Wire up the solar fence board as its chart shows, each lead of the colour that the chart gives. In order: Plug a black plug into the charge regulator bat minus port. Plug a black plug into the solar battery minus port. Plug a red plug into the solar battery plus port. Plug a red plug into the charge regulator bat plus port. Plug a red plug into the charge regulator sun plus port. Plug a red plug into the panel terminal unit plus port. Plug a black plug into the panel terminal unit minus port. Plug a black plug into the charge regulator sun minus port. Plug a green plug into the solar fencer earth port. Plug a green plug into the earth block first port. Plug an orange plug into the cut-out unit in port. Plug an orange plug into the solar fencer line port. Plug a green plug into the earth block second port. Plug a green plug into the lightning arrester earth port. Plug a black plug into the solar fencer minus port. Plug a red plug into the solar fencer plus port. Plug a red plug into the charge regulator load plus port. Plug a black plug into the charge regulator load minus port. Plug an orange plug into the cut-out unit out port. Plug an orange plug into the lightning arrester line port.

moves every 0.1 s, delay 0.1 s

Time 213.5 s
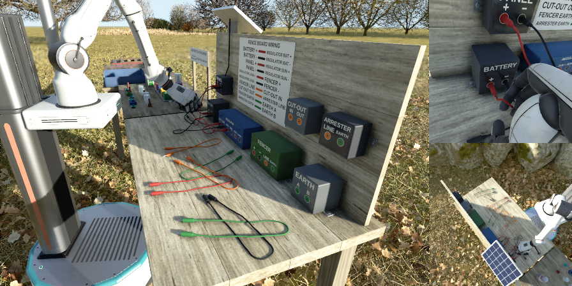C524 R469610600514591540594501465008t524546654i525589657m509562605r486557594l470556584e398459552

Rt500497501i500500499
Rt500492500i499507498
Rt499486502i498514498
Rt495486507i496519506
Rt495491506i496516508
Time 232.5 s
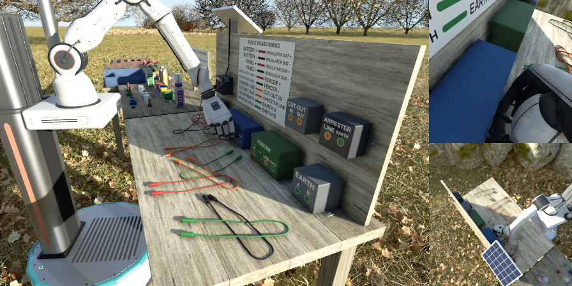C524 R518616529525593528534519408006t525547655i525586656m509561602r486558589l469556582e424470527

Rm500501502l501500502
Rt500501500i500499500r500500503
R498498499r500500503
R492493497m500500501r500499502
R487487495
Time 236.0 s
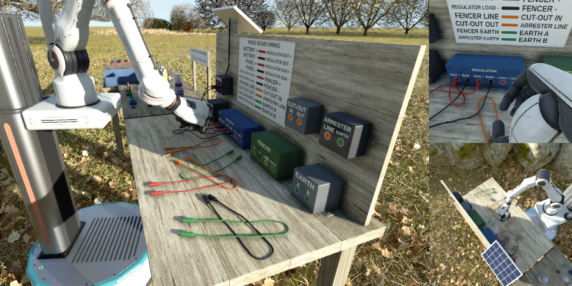C524 R480595500493583556598496519009t525545655i525589657m509561605r486557594l470556585e406458485

R484492476499481500500
R485492474499481499500
R486493472499482499500
R487494470499481500500
R489496468498481500500
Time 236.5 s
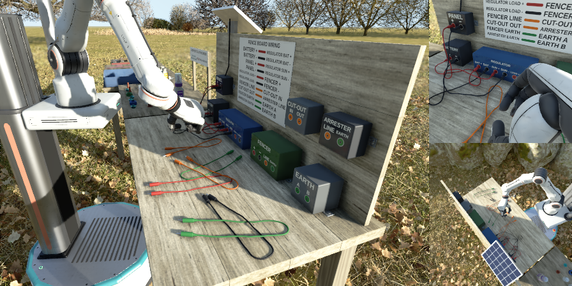C524 R470591486476584549586495551009t525545655i525589657m509561605r486557594l470556585e406462476

R492498465498481499500
R496500462498481499500
R501504461497481498500
R508509462497481498500
R514513463497481498500
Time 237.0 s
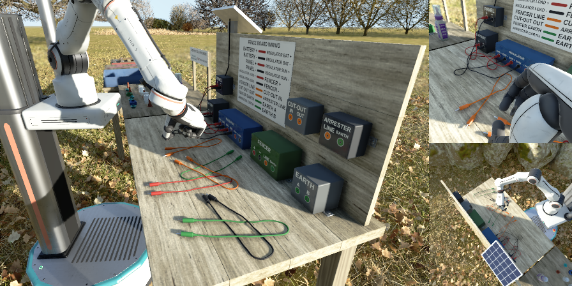C524 R466592465463586534563497577009t525545655i525589657m509561605r486557594l470556585e412472468

R521518466497481498500
R525522469497482497500
R527525476497483497500
R528527481497484496500
R523526488498487496500
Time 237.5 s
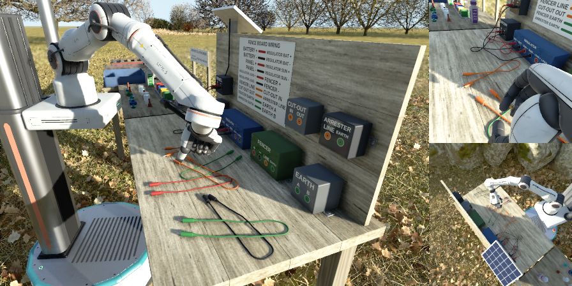C524 R477604446457589517535499594009t525545655i525589657m509561605r486557594l470556585e424498460

R514523494498490497500
R507514499498494498500
R503505502499497498500
hold
hold
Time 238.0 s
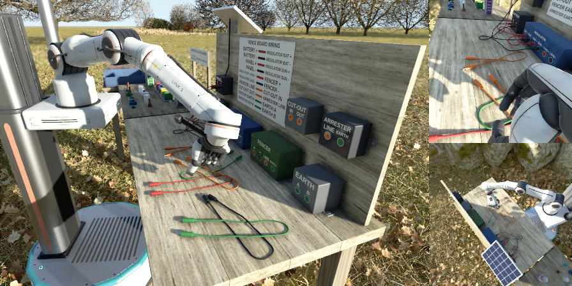C524 R482612443458590510523500597009t525545655i525589657m509561605r486557594l470556585e430514460

hold
R500499501
B500498500
B501492500
B502480500
B504468500
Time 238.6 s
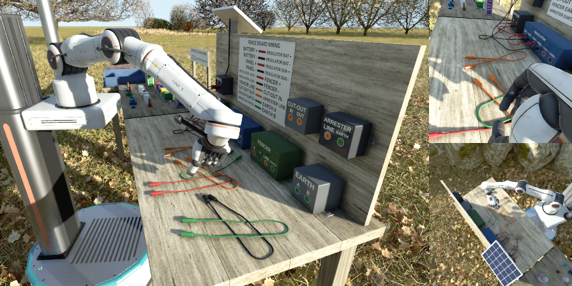C524 R483612441459591509523500597009t525545655i525589657m509561605r486557594l470556585e430514459

B505457500
B506449499
B506443499
B507439500
B507436500
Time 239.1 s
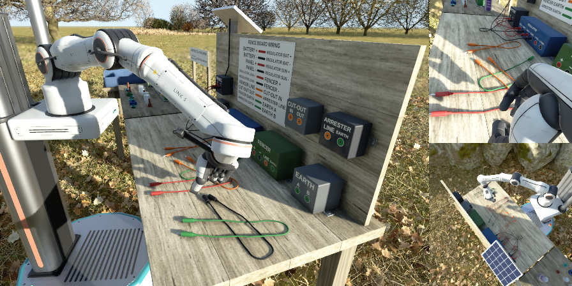C524 R488612414459591510523500597009t525545655i525589657m509561605r486557594l470556585e435514435

B507437499
B507442499
B506447500
B505455500
B504465500
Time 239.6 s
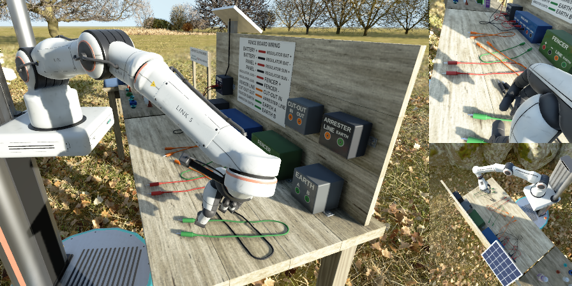C524 R494612382459591510523500597009t525545655i525589657m509561605r486557594l470556585e441514402

B503477500
B501489500
hold
hold
hold
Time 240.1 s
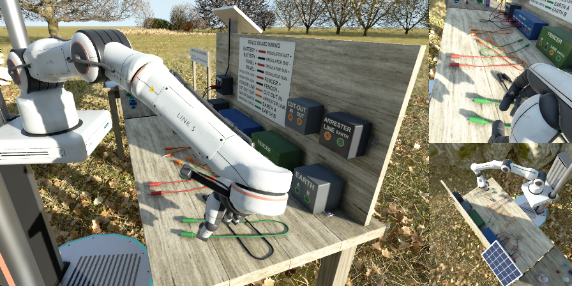C524 R495612374459591510523500597009t525545655i525589657m509561605r486557594l470556585e443514391

hold
hold
hold
R488504503500499500500
R477510504
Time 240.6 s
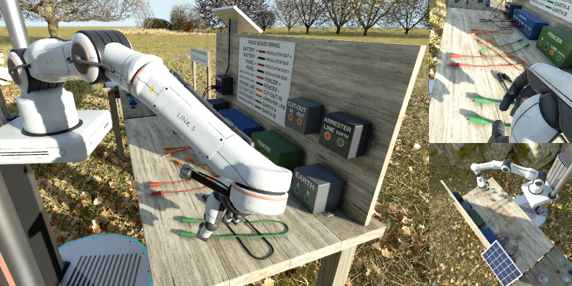C524 R495612374459591510523500597009t525545655i525589657m509561605r486557594l470556585e443514392

R473515505500498500500
R474519505
R483519504
R494515501500499499500
R500509501
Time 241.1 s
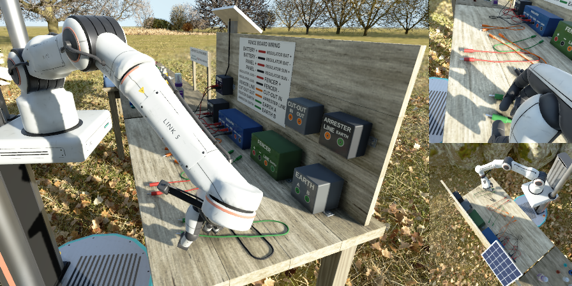C524 R483622376458590509521500598009t525545655i525589657m509561605r486557594l470556585e440508391

R500505501
R499502501
hold
hold
Rt499502499i500497499m500500499r500500499l500500499
Rt500505498i501495498m500500495r500500496l500500496
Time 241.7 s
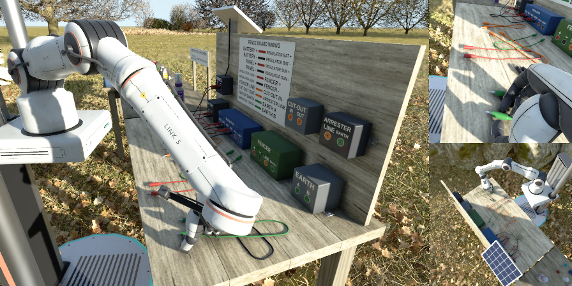C524 R483624376459591509520500598008t525545654i525588656m509561605r486557594l470556585e441510390

Rt500506498i501495498l501500496
Ri501496499m500500495r500500496l501501496
Ri500497500m500500496r500500496l501501496
Rt499502500m500500496r500501496
Rt499502500i500498500m500500496r500501496l500501497
